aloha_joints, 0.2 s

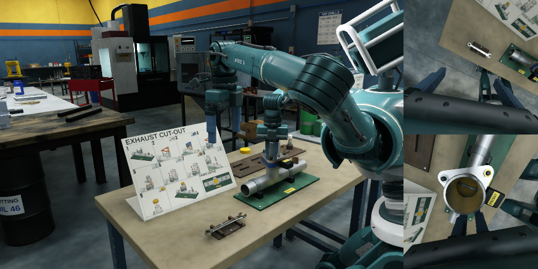R joints 108 11 -101 104 -74 79 -22, 365 27 154, 0 1 -100, -93 -37 0, 18. L joints -5 121 26 106 126 -99 27, 352 371 336, 0 0 -100, 0 -100 0, 110. Torso joints 376. Base. Camera -59 1002 554, 59 -76 -28, -80 -60 -4
[-0.080, 2.116, 0.450, 1.844, 2.195, -1.720, 0.471, 1.00, 1.883, 0.196, -1.754, 1.814, -1.296, 1.378, -0.385, 0.16, 0.376, 0.000, 0.000, 0.000]

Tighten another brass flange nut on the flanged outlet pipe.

[-0.080, 2.116, 0.450, 1.844, 2.195, -1.720, 0.471, 1.00, 1.842, 0.204, -1.712, 1.819, -1.327, 1.421, -0.834, 0.16, 0.376, 0.000, 0.000, 0.000]
